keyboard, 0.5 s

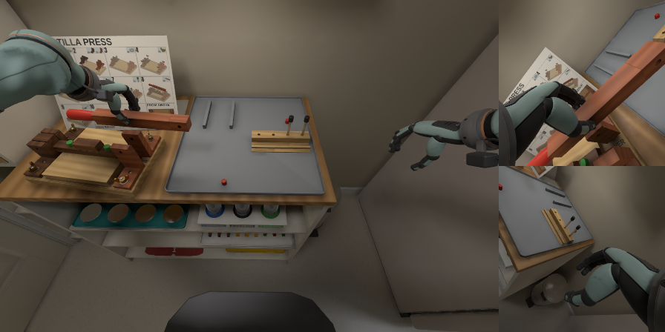R 342 331 283, 0 100 0, -33 0 94, 42, tips 13 12 104, 20 67 106, 6 67 105. L -304 321 411, 1 100 0, -10 0 -99, 24, tips 12 -21 104, 20 -58 105, 4 -58 105. Base. Camera 508, 0 79 61, 100 0 0

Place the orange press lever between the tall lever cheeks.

L> a129 f1 e2 x15
